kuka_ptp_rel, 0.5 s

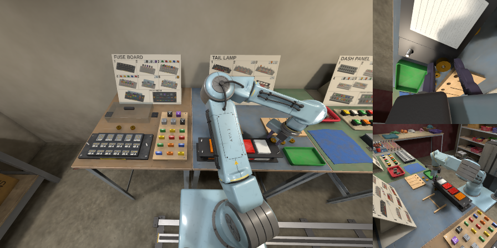R joints -21 59 -97 126 33 93 103, 352 -228 72, 1 1 -100, 81 58 1, 35. Torso joints 431. Base. Camera 18 186 576, 66 1 -76, 2 -100 0

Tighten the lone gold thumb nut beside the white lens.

PTP_REL {A1 1.07, A2 -14.52, A3 13.29, A4 -2.90, A5 -3.01, A6 -17.69, A7 -42.14}
